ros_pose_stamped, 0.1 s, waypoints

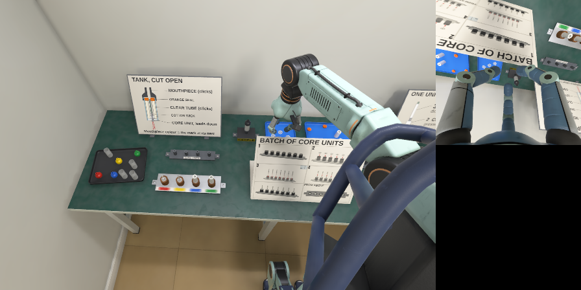R 485 207 320, 2 1 -100, 30 95 1, 33, tips 0 -25 147, 22 12 147, -21 12 147. Base. Camera -34 390 996, 54 4 -84, 5 -100 -2
pose: {position: {x: 0.4846, y: 0.2071, z: 0.3203}, orientation: {x: 0.154, y: 0.988, z: 0.006, w: 0.007}}
gripper: {position: 0.0333}
thumb: {thumb_x: 0.0000, thumb_y: -0.0248, thumb_z: 0.1467}
index: {index_x: 0.0215, index_y: 0.0123, index_z: 0.1468}
middle: {middle_x: -0.0211, middle_y: 0.0121, middle_z: 0.1470}
base: {forward: 0.0000, left: 0.0000, turn_left: 0.000}

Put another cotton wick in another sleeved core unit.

pose: {position: {x: 0.5121, y: 0.1364, z: 0.3093}, orientation: {x: 0.159, y: 0.987, z: 0.003, w: 0.009}}
gripper: {position: 0.0340}
thumb: {thumb_x: 0.0000, thumb_y: -0.0251, thumb_z: 0.1466}
index: {index_x: 0.0221, index_y: 0.0124, index_z: 0.1468}
